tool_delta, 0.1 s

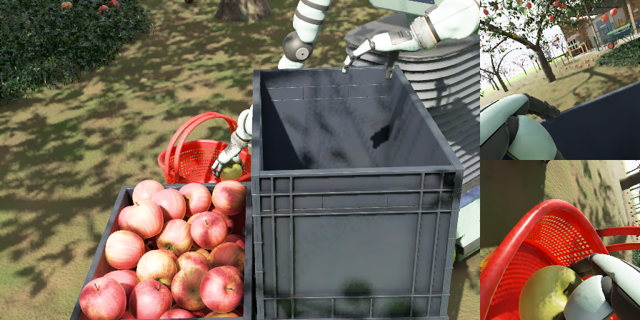R -79 956 1884, 3 93 37, -94 16 -30, 78, tips 12 -8 104, 18 87 105, 3 79 106. L 235 405 1215, -37 86 35, 92 31 22, 81, tips 13 10 103, 18 -89 104, 3 -89 105. Camera 1104, -2 44 90, 100 5 0

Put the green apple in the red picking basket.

R514498504501502498485t500518503i499488503m500493499 L500500500500500500500
